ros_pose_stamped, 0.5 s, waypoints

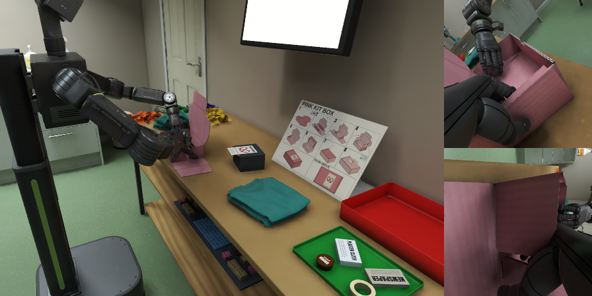R 522 -111 782, 68 2 -73, -10 99 -7, 47, tips 13 9 104, 18 68 105, 3 68 105, -11 69 102, -23 70 92. L 521 114 795, -1 -9 -100, 15 98 -9, 3, tips 15 -33 102, 24 -48 105, 3 -49 104, -10 -52 101, -22 -50 91. Base. Camera -6 -1306 1379, 45 80 -40, 87 -49 0
right_pose: {position: {x: 0.5222, y: -0.1106, z: 0.7815}, orientation: {x: -0.060, y: 0.928, z: -0.013, w: 0.368}}
right_gripper: {position: 0.0465}
right_thumb: {thumb_x: 0.0129, thumb_y: 0.0091, thumb_z: 0.1040}
right_index: {index_x: 0.0178, index_y: 0.0683, index_z: 0.1055}
right_middle: {middle_x: 0.0031, middle_y: 0.0681, middle_z: 0.1052}
right_ring: {ring_x: -0.0105, ring_y: 0.0685, ring_z: 0.1021}
right_little: {little_x: -0.0232, little_y: 0.0704, little_z: 0.0920}
left_pose: {position: {x: 0.5207, y: 0.1136, z: 0.7950}, orientation: {x: -0.078, y: -0.996, z: 0.044, w: 0.003}}
left_gripper: {position: 0.0032}
left_thumb: {thumb_x: 0.0154, thumb_y: -0.0328, thumb_z: 0.1021}
left_index: {index_x: 0.0241, index_y: -0.0482, index_z: 0.1046}
left_middle: {middle_x: 0.0035, middle_y: -0.0490, middle_z: 0.1038}
left_ring: {ring_x: -0.0099, ring_y: -0.0515, ring_z: 0.1010}
left_little: {little_x: -0.0220, little_y: -0.0496, little_z: 0.0915}
base: {forward: 0.0000, left: 0.0000, turn_left: 0.000}

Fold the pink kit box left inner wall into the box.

right_pose: {position: {x: 0.5205, y: -0.1097, z: 0.7846}, orientation: {x: -0.047, y: 0.937, z: -0.013, w: 0.346}}
right_gripper: {position: 0.0560}
right_thumb: {thumb_x: 0.0130, thumb_y: 0.0030, thumb_z: 0.1040}
right_index: {index_x: 0.0178, index_y: 0.0753, index_z: 0.1055}
right_middle: {middle_x: 0.0031, middle_y: 0.0756, middle_z: 0.1052}
right_ring: {ring_x: -0.0105, ring_y: 0.0760, ring_z: 0.1021}
right_little: {little_x: -0.0232, little_y: 0.0774, little_z: 0.0910}
left_pose: {position: {x: 0.5203, y: 0.1146, z: 0.7920}, orientation: {x: -0.078, y: -0.996, z: 0.044, w: 0.004}}
left_gripper: {position: 0.0005}
left_thumb: {thumb_x: 0.0165, thumb_y: -0.0598, thumb_z: 0.0875}
left_index: {index_x: 0.0165, index_y: -0.0275, index_z: 0.0943}
left_middle: {middle_x: 0.0035, middle_y: -0.0393, middle_z: 0.0991}
left_ring: {ring_x: -0.0100, ring_y: -0.0479, ring_z: 0.1001}
left_little: {little_x: -0.0215, little_y: -0.0478, little_z: 0.0906}
base: {forward: 0.0000, left: -0.0001, turn_left: 0.000}
